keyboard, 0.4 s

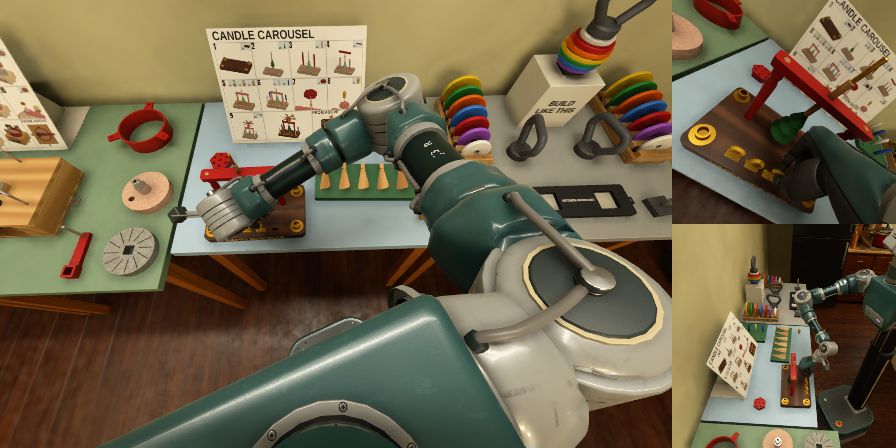R -202 607 284, 1 99 -10, -1 10 99, 0, tips 15 37 125, 16 55 126, 6 44 71, -10 40 63, -22 40 58. Base. Camera 1499, 0 91 42, 100 0 0

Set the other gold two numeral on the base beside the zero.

> f2 w1 thumb 1 1 0 index 1 -1 0
